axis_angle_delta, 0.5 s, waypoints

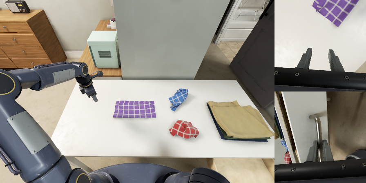R -76 -618 724, 87 -1 -50, -50 0 -87, 11. L 523 257 981, 4 -8 -100, -87 -49 0, 40. Base. Head 0 49. Camera 49 -2 1577, 66 0 -75, 0 -100 0

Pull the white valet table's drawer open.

right position: -1.5 0.1 0.0; rotation: 0.13 0.80 0.58 0.7; gripper: 0.0
left position: 0.0 0.0 0.0; rotation: -0.09 -0.11 -0.99 0.7
